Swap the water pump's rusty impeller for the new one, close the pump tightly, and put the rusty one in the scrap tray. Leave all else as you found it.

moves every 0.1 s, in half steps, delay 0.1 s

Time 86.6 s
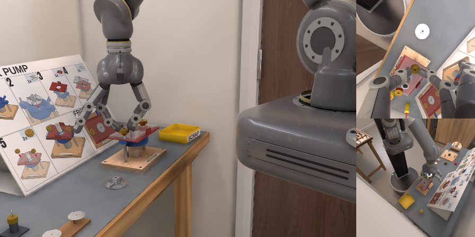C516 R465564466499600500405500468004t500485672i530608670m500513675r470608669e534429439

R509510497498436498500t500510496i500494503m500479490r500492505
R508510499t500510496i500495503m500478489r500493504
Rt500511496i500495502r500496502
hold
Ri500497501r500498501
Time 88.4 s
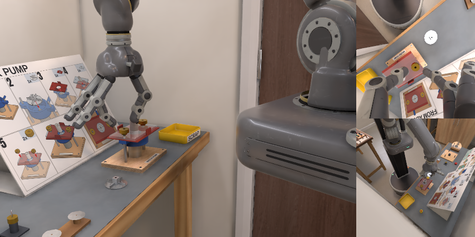C516 R466560466500600500410500457035t500470676i530620662m500528678r470625657e536428438

R500496500500592500500i500505496
R500496502500592500500i500503497
R502496502500592500500
R502496500500592500500i500505496
R500496500500592500500
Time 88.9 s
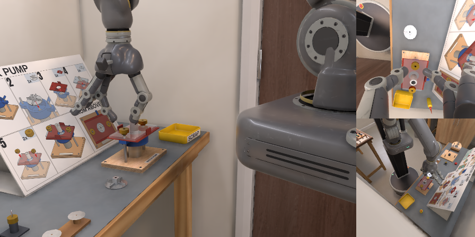C516 R466558466500600500409500541035t500470676i530618662m500528678r470625657e533426432

R500496500500592500500
R500500500500586500500i500505496
R502502500500576500500
R502506500500558500500i500502498
R500510500500538500500
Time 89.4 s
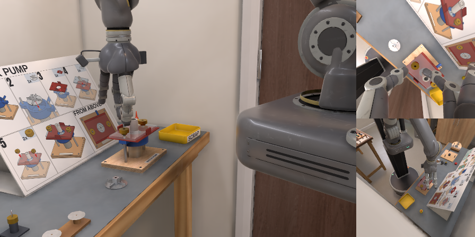C516 R466558466500600500469500595035t500470676i530624657m500528678r470625657e530425427

R500510500500520500500
R500508500
hold
R500502500
hold
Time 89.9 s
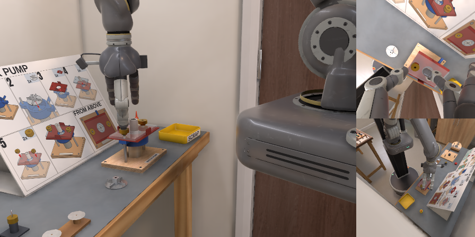C516 R466560466500600500488500599035t500470676i530625657m500528678r470625657e529426427

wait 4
R500502500t500502500i500499501m500498500
R500506500t500506499i500496504m500491498r500497503
R500510500t500502499i500499501m500497499r500499500
R500512502t500500501i500501499m500501500r500500499
R502512502t500498500i500502498
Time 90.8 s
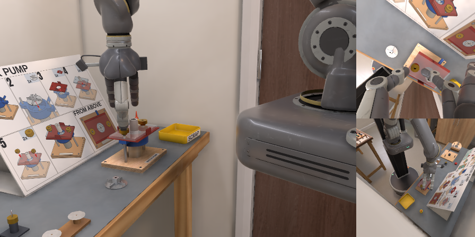C516 R466562466500600500487500599027t500473675i530623658m500523677r470622659e528427427

R502514500m500502501r500503497
R500514500r500503497
R500512500r500503497
R500510500r500503497
R500506500r500503497
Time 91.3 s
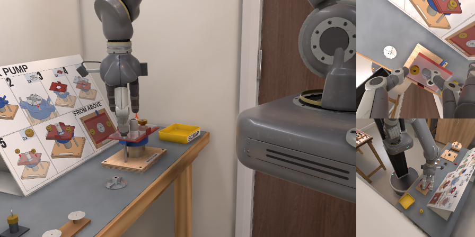C516 R466565467500600500487500599032t500471675i530625657m500526678r470619662e526428428

Rr500503497
hold
hold
Rt500504500m500496500r500509492
Rr500509492
R500500500500498500500m500496500
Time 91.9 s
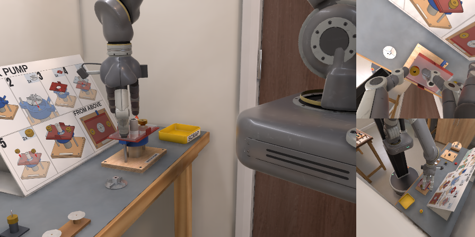C516 R466566467500600500487500599027t500473675i530625657m500524678r470619662e526428429

Rt500499500m500496500
R500500500500496500500m500496500
R500500500500486500500m500496500e509500509
R500500500500448500500m500495500
R500498500500408500500t500504499i500499501m500494498r500504496
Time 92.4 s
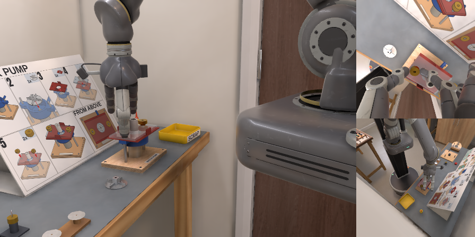C516 R466566467500600500468500595024t500472676i530625657m500520678r470620661e528428431

R498498498500392500500t500512497i500494505m500483493r500501499
R500498498500390500500t500519493i500493506m500473486r500497502
R500498498500390500500t500519493i500493506m500471486r500494504
R500498498500390500500t500519493i500492506m500470486r500494504
R499498494498390500500i500492506m500470485r500497502
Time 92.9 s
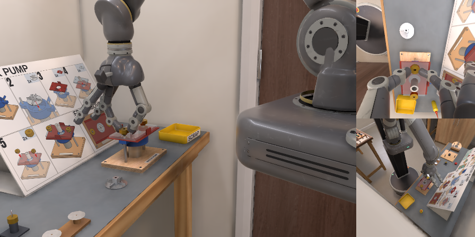C516 R466565468500600501405500530016t500478674i530618663m500517677r470611668e531429436

R500500490498390500500i500492506
R503502492500392500500t500514495i500492505m500472487r500502499
R509508493498398498500i500492505m500479490
R510508489498434498500m500477488
Rt500508497i500494503m500476488
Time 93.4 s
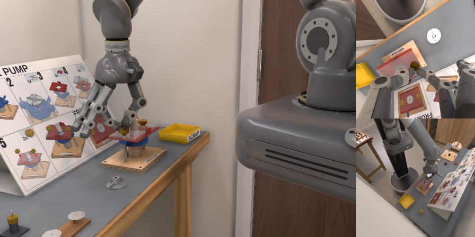C516 R463564468498600501422499437002t500486672i530605671m500512676r470608671e536430442

hold
R518508489497500495500i500496502
Ri500495502
Rr500499500
Ri500496502
hold
